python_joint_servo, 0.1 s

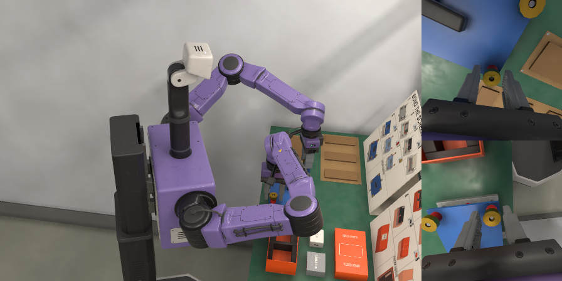R joints 108 24 85 116 74 103 165, 360 -4 78, 0 0 -100, -96 29 0, 38. L joints 125 32 55 94 93 90 -164, 528 154 77, 0 0 -100, 10 99 0, 38. Torso joints 566. Base. Camera -98 -1337 1325, 14 79 -59, 98 -18 0
right.servo_j([1.887, 0.422, 1.489, 2.023, 1.289, 1.801, 2.878])
right.gripper.move(0.038)
left.servo_j([2.187, 0.567, 0.954, 1.638, 1.616, 1.565, -2.860])
left.gripper.move(0.038)
torso.move(0.566)
base.move(0.000, 0.000, 0.000)

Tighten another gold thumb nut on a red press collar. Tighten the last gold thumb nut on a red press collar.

right.servo_j([1.896, 0.421, 1.480, 2.022, 1.300, 1.790, 2.718])
left.servo_j([2.188, 0.565, 0.954, 1.638, 1.618, 1.565, -2.698])
